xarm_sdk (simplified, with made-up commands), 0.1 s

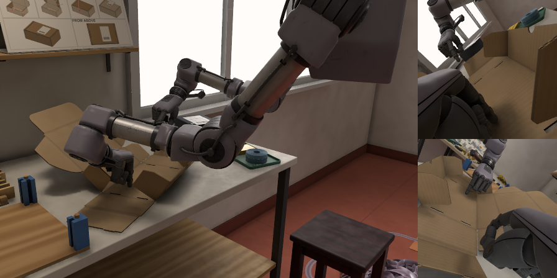R 554 -267 69, 6 20 -98, 30 93 21, 0, tips 33 78 94, 26 110 121, 5 40 64, -11 37 58, -27 37 54. L 534 51 14, 0 -27 -96, 4 96 -27, 0, tips 21 -44 80, 21 -52 126, 5 -43 75, -11 -40 66, -27 -37 60. Base. Camera 33 938 472, 27 -91 -31, -96 -30 3
right.set_servo_cartesian([553.9, -267.2, 69.1, 168.1, -0.3, 162.1])
right.set_gripper_position(0)
right.move_thumb(32.7, 78.2, 94.3)
right.move_index(26.4, 110.0, 121.2)
right.move_middle(5.0, 40.4, 64.2)
right.move_ring(-11.2, 37.3, 58.2)
right.move_little(-26.9, 36.6, 54.4)
left.set_servo_cartesian([534.0, 50.8, 14.1, -164.6, 0.3, 177.7])
left.set_gripper_position(0)
left.move_thumb(20.8, -44.0, 80.4)
left.move_index(20.8, -51.5, 125.9)
left.move_middle(5.0, -43.3, 74.5)
left.move_ring(-11.3, -40.3, 66.0)
left.move_little(-27.0, -37.4, 60.0)
base.move(0.0, 0.0, 0.0)

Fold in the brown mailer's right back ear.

right.set_servo_cartesian([577.6, -281.9, 56.0, 168.0, 0.0, 160.7])
right.move_thumb(32.5, 78.5, 94.0)
right.move_index(26.7, 110.5, 121.4)
right.move_middle(5.0, 40.4, 63.8)
right.move_ring(-11.3, 37.7, 58.7)
right.move_little(-26.9, 36.6, 54.3)
left.set_servo_cartesian([526.4, 50.3, -2.9, -165.5, 0.1, 177.8])
left.move_thumb(20.8, -44.7, 80.9)
left.move_index(20.9, -57.4, 127.1)
left.move_middle(5.0, -43.2, 74.4)
left.move_ring(-11.3, -40.3, 65.9)
left.move_little(-26.9, -37.4, 59.9)
base.move(0.1, -0.2, 0.0)
